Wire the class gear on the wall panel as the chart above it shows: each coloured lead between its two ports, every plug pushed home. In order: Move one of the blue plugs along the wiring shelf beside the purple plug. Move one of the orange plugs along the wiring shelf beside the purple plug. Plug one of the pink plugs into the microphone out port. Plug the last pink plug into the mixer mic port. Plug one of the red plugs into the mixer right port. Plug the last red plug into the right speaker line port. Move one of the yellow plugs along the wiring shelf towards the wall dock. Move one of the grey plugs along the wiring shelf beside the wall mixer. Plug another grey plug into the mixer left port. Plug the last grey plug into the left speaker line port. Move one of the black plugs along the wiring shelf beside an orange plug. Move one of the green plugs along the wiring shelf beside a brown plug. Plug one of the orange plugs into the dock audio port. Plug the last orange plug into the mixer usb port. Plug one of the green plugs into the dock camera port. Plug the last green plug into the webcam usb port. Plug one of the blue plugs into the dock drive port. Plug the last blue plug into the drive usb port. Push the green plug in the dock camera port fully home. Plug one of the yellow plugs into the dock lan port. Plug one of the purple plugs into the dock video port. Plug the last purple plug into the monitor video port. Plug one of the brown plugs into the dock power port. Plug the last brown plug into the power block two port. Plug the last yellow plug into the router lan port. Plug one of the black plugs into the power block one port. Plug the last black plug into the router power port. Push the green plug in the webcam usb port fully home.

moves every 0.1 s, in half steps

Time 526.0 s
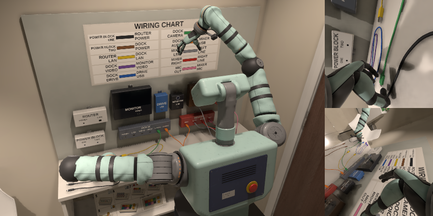C529 R535580539512585552402519492081t513490603i518589604m503590605e601586498 L414730480451586484532500405019t514483591i514440592m506463562e425648406

L504498502503492501500t501494500i501503500
L502498503503492501500t500501499i501504498m500500499
L502496503501492502500t499505500i500503500m499500500
L504498502501492502500t500500499
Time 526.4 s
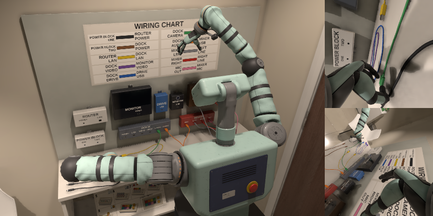C529 R535580539512585552402519492081t513490603i518589604m503590605e601586498 L414730481451586482538502407014t514480590i515445591m505463562e426650408

L504498502503492501500t500497500
hold
L502496499t500498499i500503498
Lt500499500i500500499
hold
